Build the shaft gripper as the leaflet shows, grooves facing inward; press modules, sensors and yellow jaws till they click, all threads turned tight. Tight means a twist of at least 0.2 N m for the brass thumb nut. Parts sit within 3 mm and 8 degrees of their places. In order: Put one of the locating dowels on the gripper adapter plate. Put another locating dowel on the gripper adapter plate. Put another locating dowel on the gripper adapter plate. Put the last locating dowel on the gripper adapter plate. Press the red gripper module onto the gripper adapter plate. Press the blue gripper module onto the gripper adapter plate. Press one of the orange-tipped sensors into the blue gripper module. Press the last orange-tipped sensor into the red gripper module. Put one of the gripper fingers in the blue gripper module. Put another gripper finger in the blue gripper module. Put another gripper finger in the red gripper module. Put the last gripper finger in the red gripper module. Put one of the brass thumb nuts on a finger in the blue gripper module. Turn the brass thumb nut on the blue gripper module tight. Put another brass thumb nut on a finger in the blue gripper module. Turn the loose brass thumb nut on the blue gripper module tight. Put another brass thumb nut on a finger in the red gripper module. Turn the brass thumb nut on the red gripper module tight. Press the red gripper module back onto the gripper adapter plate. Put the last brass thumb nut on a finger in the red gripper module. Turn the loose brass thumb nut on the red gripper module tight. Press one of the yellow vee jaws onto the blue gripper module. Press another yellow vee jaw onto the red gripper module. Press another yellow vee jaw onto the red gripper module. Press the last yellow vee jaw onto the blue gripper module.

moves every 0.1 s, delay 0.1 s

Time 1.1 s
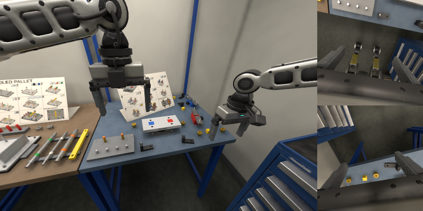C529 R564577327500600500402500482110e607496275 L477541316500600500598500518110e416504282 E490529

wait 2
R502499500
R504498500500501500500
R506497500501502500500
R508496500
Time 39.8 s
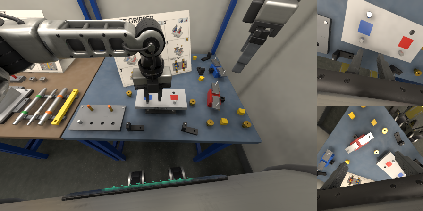C554 R559544323500600500444500417110e615507281 L492581316500600501599500510033e424524302 E494554

L447504490499492500500
L447505490499492500500
L447505490499492500500
L447505491499492501500
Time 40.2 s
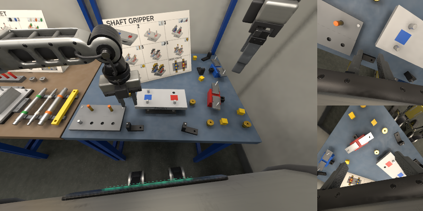C554 R559544323500600500444500417110e615507281 L470583312501600501598499522033e403525292 E494554

L448506491500492501500
L448507491500492500500
L448507490500492500500e468500455
L448508490499492501500
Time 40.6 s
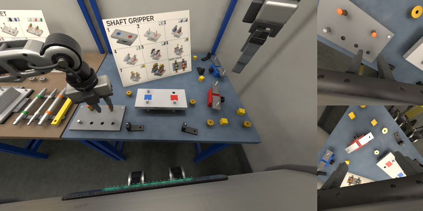C554 R559544323500600500444500417110e615507281 L447586308501600501594499534033e385527275 E494554

L449509491499492501500
L452512492500492500500
L458514493500493500500
L469515494500495501500
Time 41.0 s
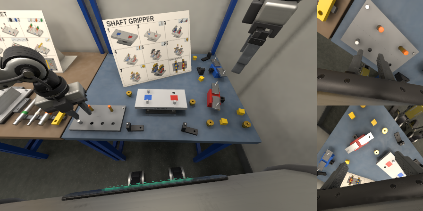C554 R559544323500600500444500417110e615507281 L424591304501600500589499546033e373528252 E494554

L480514496500497501500
L490509499
L496504500
hold
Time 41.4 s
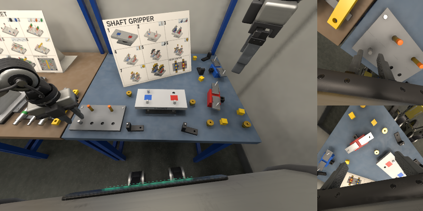C554 R559544323500600500444500417110e615507281 L418595303500600500588500548033e372529248 E494554

hold
L501506500
L502513500
L501514500499500500500
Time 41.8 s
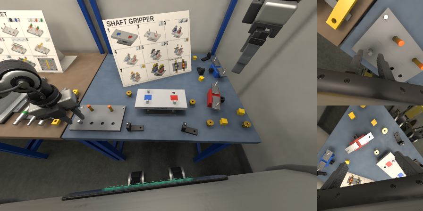C554 R559544323500600500444500417110e615507281 L418598303500600500588500548033e372530249 E494554

L500510500
L500505500
hold
hold
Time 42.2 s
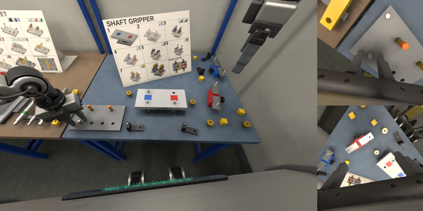C554 R559544323500600500444500417110e615507281 L418601303500600500588500548033e372531249 E494554

L500500500500500500466
hold
L500501500
hold
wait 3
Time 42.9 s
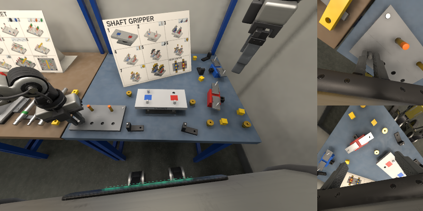C554 R559544323500600500444500417110e615507281 L418601303500600500588500548010e372531250 E494554

hold
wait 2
L500492500
L501483500
L507475502500501500500
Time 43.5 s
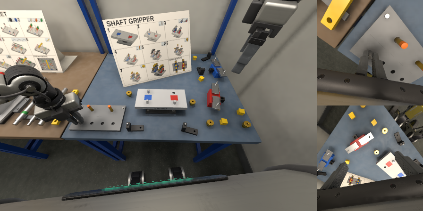C554 R559544323500600500444500417110e615507281 L419598303500600500588500548010e372530249 E494554

L516472506500502500500
L529474510500504500500e508491527
L539478513500506500500e513491537
L545483515500507500500e520493543
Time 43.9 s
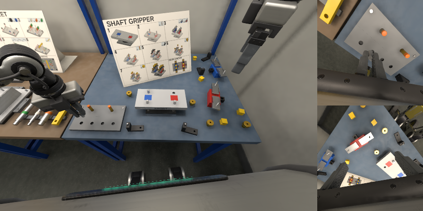C554 R559544323500600500444500417110e615507281 L428588306500600500590500544010e374528255 E494554

L548488515500507500500e525494546
L548491515500508500500
L548493516500508499500
L549494516500507499500
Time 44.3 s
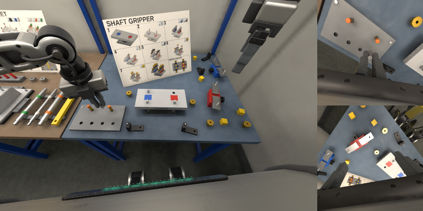C554 R559544323500600500444500417110e615507281 L448583312500600500594501534010e384525274 E494554

L549495516500507499500
L549496516501508500500
L549497516501508500500
L549498516500507499500e543496526
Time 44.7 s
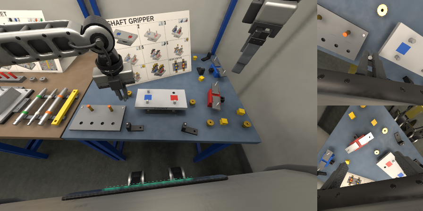C554 R559544323500600500444500417110e615507281 L469581319500600500597500523010e400524290 E494554

L549499516500507499500
L548499517501508500500
L549499516501508500500
L549500516501508499500
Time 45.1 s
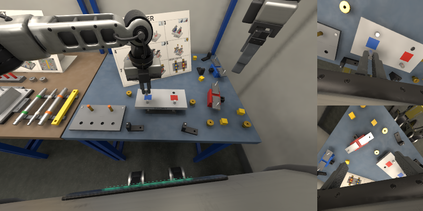C554 R559544323500600500444500417110e615507281 L493580327500600499599500510010e426523302 E494554

L548502516500507499500
L544504515500507500500
L539507514501506500500
L530510511501505499500
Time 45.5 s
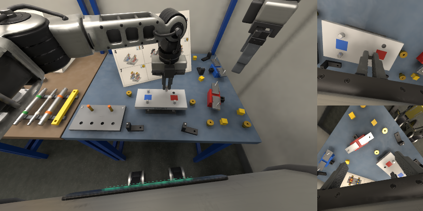C554 R559544323500600500444500417110e614507281 L512582333500600499600500500010e446525304 E494554

L519512508501503499500
L509508504
hold
hold
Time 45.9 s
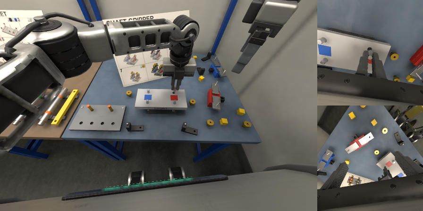C554 R559544323500600500444500417110e615507281 L518585335500600500600500497010e452527304 E494554

hold
hold
hold
L499501501500500501500
L498502502
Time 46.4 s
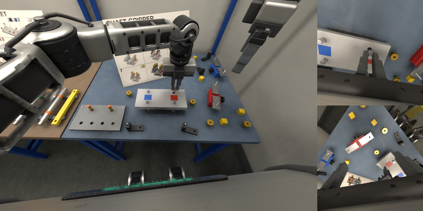C554 R559544323500600500444500417110e615507281 L518585335500600500600500498010e452527304 E494554

L499504501
L500505500
L500506500
L500506500
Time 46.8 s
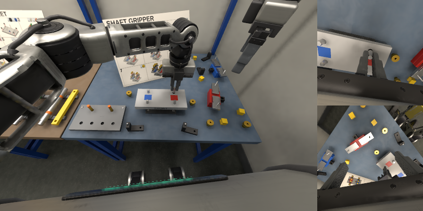C554 R559544323500600500444500417110e615507281 L517587335500600500600500498010e453527304 E494554

L500506500
L500505500
L500505500
L500506500
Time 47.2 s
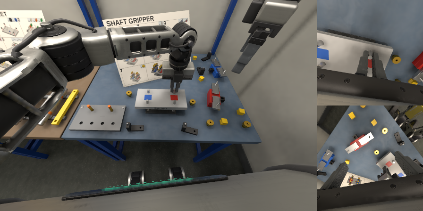C554 R559544323500600500444500417110e615507281 L517589335500600500600500497010e453529304 E494554

L500506500
L500506500
L500506500
L500500500
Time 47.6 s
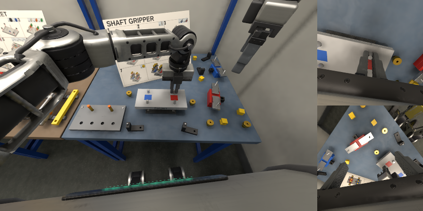C554 R559544323500600500444500417110e615507281 L517591336500600500600500498010e453530304 E494554

hold
hold
hold
hold
hold
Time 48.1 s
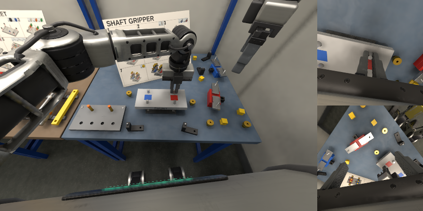C554 R559544323500600500444500417110e615507281 L517591335500600500600500497010e453530304 E494554

hold
L500501500
hold
hold
L500501500500500500511
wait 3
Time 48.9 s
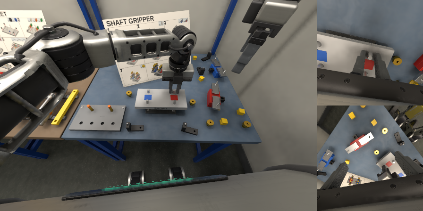C554 R559544323500600500444500417110e615507281 L517591335500600500600500497021e453530304 E494554

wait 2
R503501503500510500482 L500490500
R506505507500520500500 L498480499
R510520510500530500500 L488475496500499500500
R512535512500537500500 L476476492500498500500
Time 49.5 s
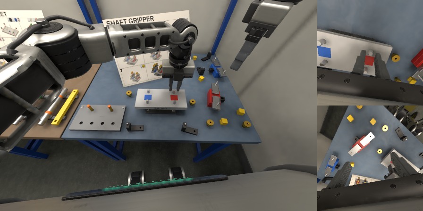C554 R560546325500600500429500430092e615507281 L517585335500600500600500498021e452527304 E494554

R512544513500539500500 L464477488500496500500
R512546513500539500500e505512497 L456479485500495500500
R512547512500537500500e504511498 L451482483500494500500
R511547511501535500500e502513501 L450484482499494501500
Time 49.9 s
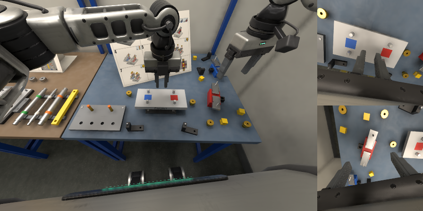C554 R566565330500600499402500480092e617513280 L500576330500600501600500504021e436522304 E494554

R509544509501530500500e501513502 L450485482499495501500
R508540507500524500500e500509502 L450486483499495500500
R505532505500516500500e499507503 L449487482499494500500
R502523503501509500500 L448488482499494500500
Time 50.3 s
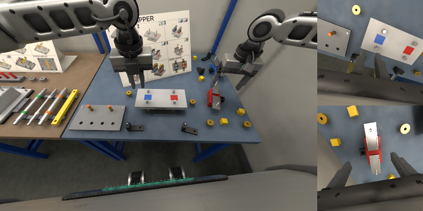C554 R570583334500600499402500521092e617517281 L479569322500600500599500512021e414518297 E494554

R501513502 L449488482500494501500
R500504500500501500500 L449489482500494501500
R500500500 L449489482499495500500
L448490482499495500500
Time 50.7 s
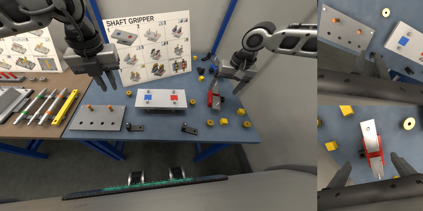C554 R570588334500600500404500527092e617519281 L457564314500600501598500521021e394517285 E494554

L448490482499494500500
L448492482499494501500
L451495483500495501500e475503455
L456498485500495500500e480503457
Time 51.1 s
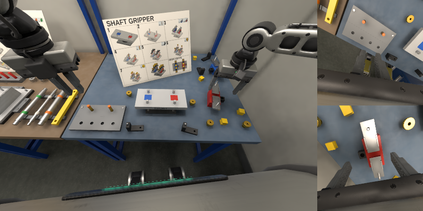C554 R570588334500600500404500527092e617519281 L432560306500600501596500529021e377519261 E494554

L466504489499496500500
L477508492499498501500
L488507496500499501500
hold
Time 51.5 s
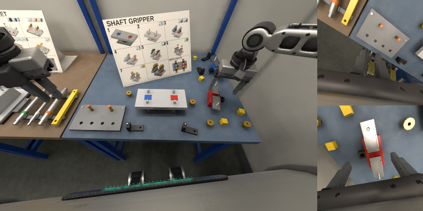C554 R570588334500600500404500526092e617519281 L422562302500600500594500533021e373521251 E494554

hold
hold
L500500500
R500501500
R500510500
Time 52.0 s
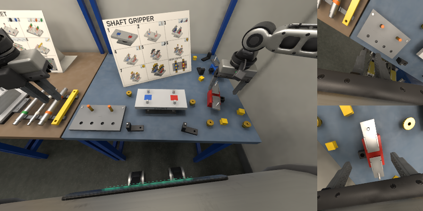C554 R570588334500600500404500526092e617519281 L421563302500600501594500533021e373521250 E494554

R500521500
R500527500
R499527501
R499522501
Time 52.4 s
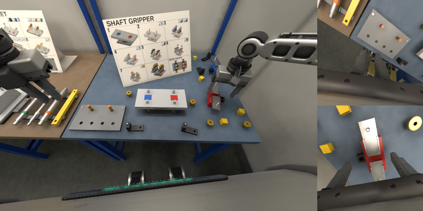C554 R570595334500600500404500527092e616522283 L421562302500600501594500533021e373521250 E494554

R500516500
R501509500
hold
hold
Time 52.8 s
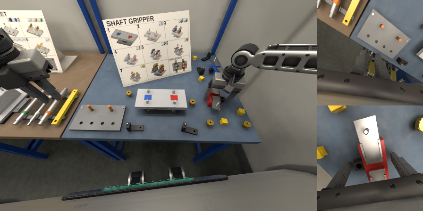C554 R570603335500600500404500527092e615524284 L421562302500600501594500533021e373521250 E494554

R499500499500500501460
R500500500500500501460
R500500500500500500460
R500500500500500500490
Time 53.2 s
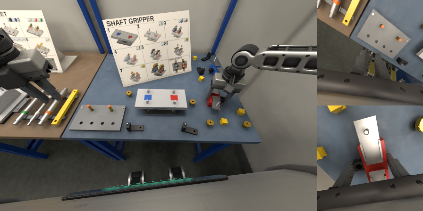C554 R570603335499600500404499526070e616524284 L421562302500600501594500533021e373521250 E494554

R500500500500500500490
R500500500500500500490
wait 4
R497489500
R491478499500499500500
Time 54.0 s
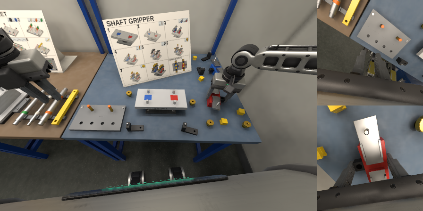C554 R570603334500600500404500527070e616524284 L421562302500600501594500533021e373521250 E494554

R479471498501497500500
R468469496501495500500e489485512
R460472495500494500500
R457475495500494500500
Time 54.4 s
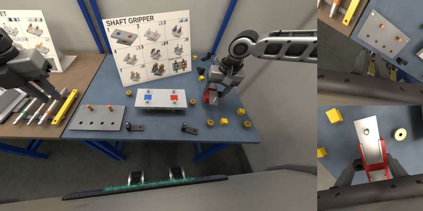C554 R557589333500600500402500520070e612518288 L421562302500600501594500533021e373521250 E494554

R456479494500494501500
R455481493499494501500
R454482493499494500500
R454484494500494500500e470489522
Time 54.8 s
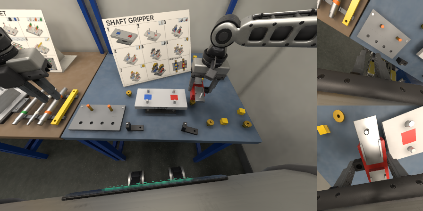C554 R538582330500600499401500511070e601514298 L421562302500600501594500533021e373521250 E494554

R457488494500494501500e471490519
R462493494500494501500e473494516
R472501496500496501500e479499512
R482507498500497501500e486503508
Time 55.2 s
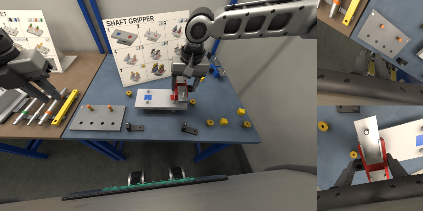C554 R522580328500600499400500503070e589512305 L421562302500600500594500533021e373521250 E494554

R492506499e493503504
Re498501501
hold
hold
hold
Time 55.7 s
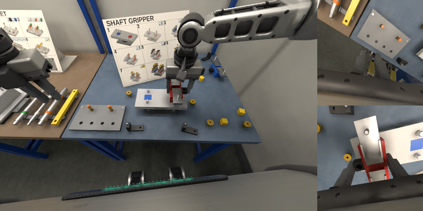C554 R520582328499600499400499502070e587513306 L421562302500600501594500533021e373521250 E494554

R501499500501501500500
R501500500
R500502499
R500503499
R500504500
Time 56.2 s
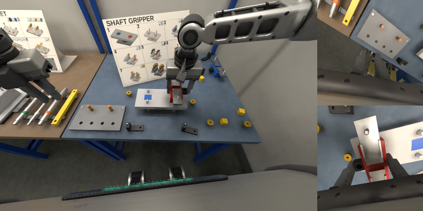C554 R520583327500600500400500503070e588513306 L421562302500600501594500533021e373521250 E494554

R500503500
R500503500
R500503500
R500504500
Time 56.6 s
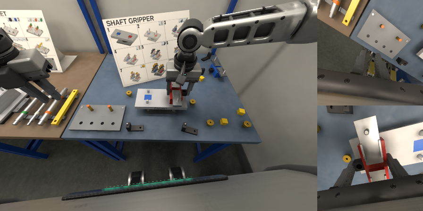C554 R520585327499600500400499503070e588514306 L421562302500600501594500533021e373521250 E494554

R500504500
R500503500
R500503499
R500503499
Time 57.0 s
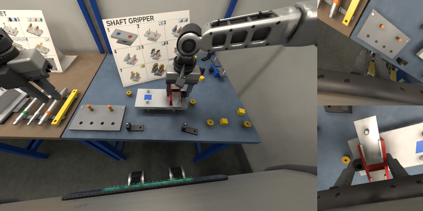C554 R520588328499600500400499503070e587516307 L421562302500600501594500533021e373521250 E494554

R500504499
R500507499500500500500
R500509499
R500511499
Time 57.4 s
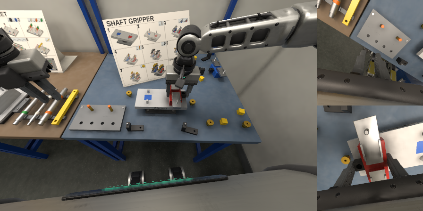C554 R520588328499600500400499503070e587516307 L421562302500600501594500533021e373521251 E494554

R500498501
R500498500
hold
hold
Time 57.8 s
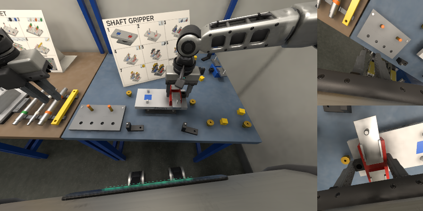C554 R520588328500600500400500503070e587516307 L421562302500600500594500533021e373521250 E494554

hold
hold
R500497499
R500495499
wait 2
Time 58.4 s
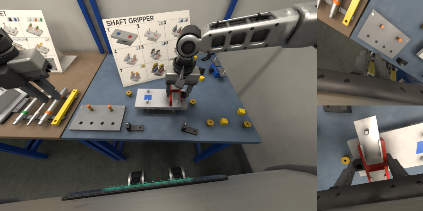C554 R520588327500600500400500503070e587516307 L421562302500600500594500533021e373521250 E494554

R500498499
hold
hold
hold
R500498500
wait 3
R500498500500500500512
R500499499
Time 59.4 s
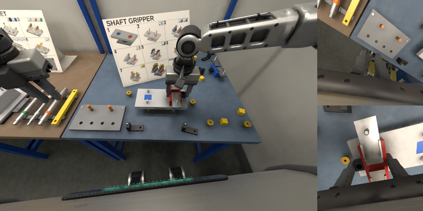C554 R520588328500600500400500503070e587516307 L421562302500600501594500533021e373521250 E494554

R501498499
R501499499
hold
hold
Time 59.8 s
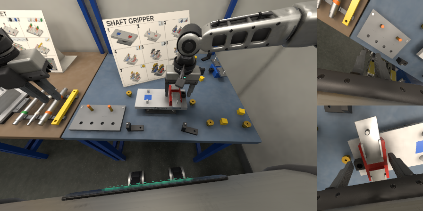C554 R520587328500600500400500503082e588516307 L421562302500600501594500533021e373521250 E494554

R500497500
R500481500
R502466502
R510466509501500500500
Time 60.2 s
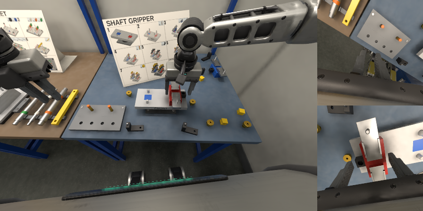C554 R520582328499600500400499503082e588515306 L421562302500600501594500533021e373521250 E494554

R520476518502499500500
R531487528503499500500
R538493534504499500510e519499488
R541497537505499500500
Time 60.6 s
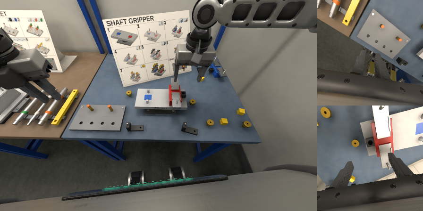C554 R532573339499600504400499502092e596511301 L421562302500600501594500533021e373521250 E494554

R541498537505498500500
R542501537505498499500
R541501537505499499500
R541502537505499500500
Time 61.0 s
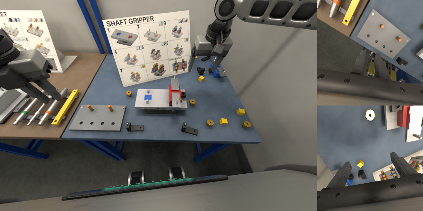C554 R550573355499599512400500499092e602514297 L421563302500600501594500533021e373521250 E494554

R541503537505499500500e505503496
R541505537505499500500
R540505538505499499500
R540509537505498499500
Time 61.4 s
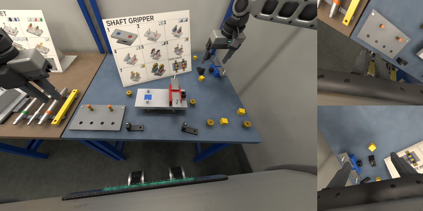C554 R566574369499599517400499498092e603515297 L421562302500600501594500533021e373521250 E494554

R538512537505498500500
R534518534505499500500
R528522529504499499500
R518523520503500499500
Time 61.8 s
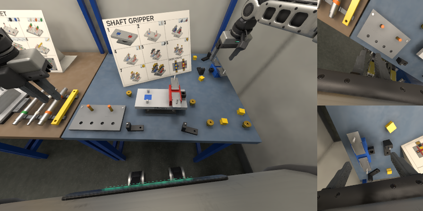C554 R583581385499597524400500495092e598522301 L421562302500600501594500533021e373521250 E494554

R509521512502500500500
R503513506
hold
hold
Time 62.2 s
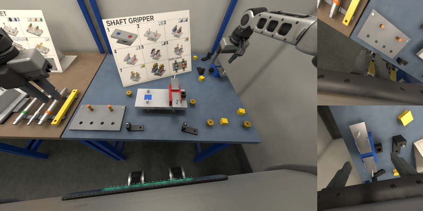C554 R586587388499597525400500495092e596526303 L421562302500600501594500533021e373521250 E494554

R499500500
R500502501
R499511502
R498521503e493507505
